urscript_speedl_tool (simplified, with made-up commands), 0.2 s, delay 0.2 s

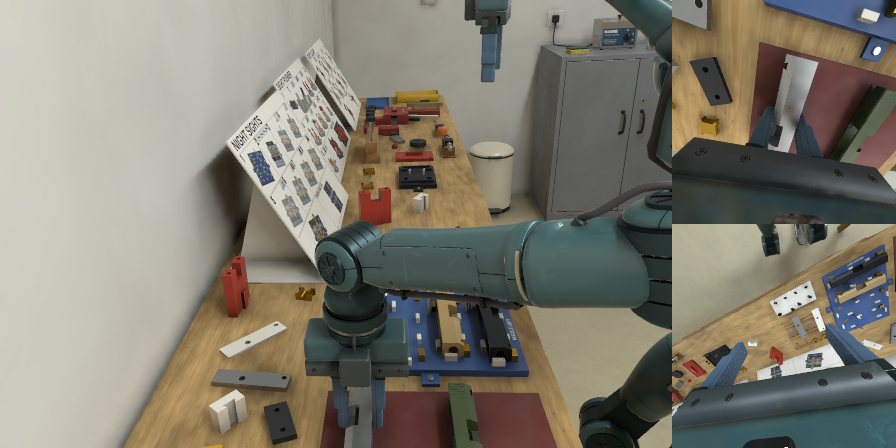R 249 169 985, 0 100 0, -32 0 -95, 110. L 1 479 527, 0 100 1, 100 0 -9, 29. Base. Camera 510, -2 41 91, 100 6 0

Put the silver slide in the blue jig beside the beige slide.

right: speedl(in_tool([0.000, 0.000, 0.000, 0.00, 0.00, 0.00]), a=5)
right: rq_move(0)
left: speedl(in_tool([0.106, 0.059, -0.037, -0.02, -0.05, -1.90]), a=5)
left: rq_move(253)
set_base([0.000, 0.000, 0.00])
